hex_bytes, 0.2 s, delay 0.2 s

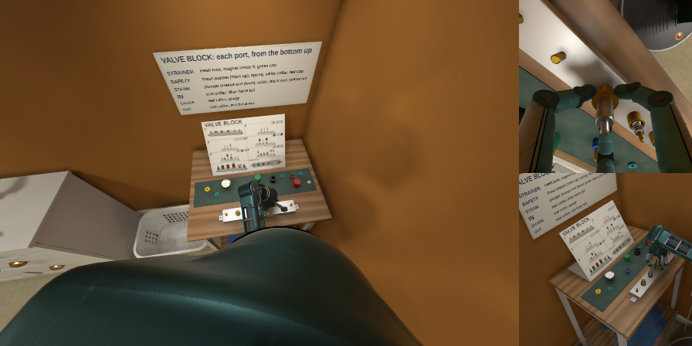R 28 790 313, 0 100 0, -92 0 -40, 28, tips 0 -23 151, 19 11 152, -19 11 151. Base. Head 20 57. Camera 844, 0 84 54, 100 0 0

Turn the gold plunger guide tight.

8008028047FF7F593DC8D8007C980C82881A80E7D981380D800800800800800
